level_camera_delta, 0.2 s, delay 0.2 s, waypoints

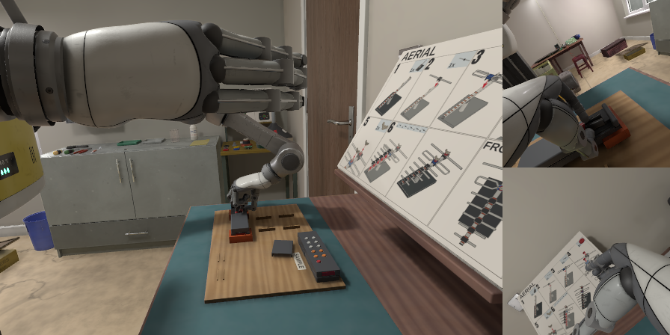R -14 -15 305, 49 14 86, 87 -1 -49, 104, tips 9 -10 133, 25 112 135, 7 113 135, -11 113 131. L -53 360 862, -23 96 18, 97 24 1, 3, tips 17 -37 122, 19 -65 124, 7 -47 73, -11 -44 66. Base. Camera 410, -2 25 97, 100 6 0

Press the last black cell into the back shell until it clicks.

R500500500500500500500 L500494500500500500501t500501500i500501500m500499505r500500505 B500499500
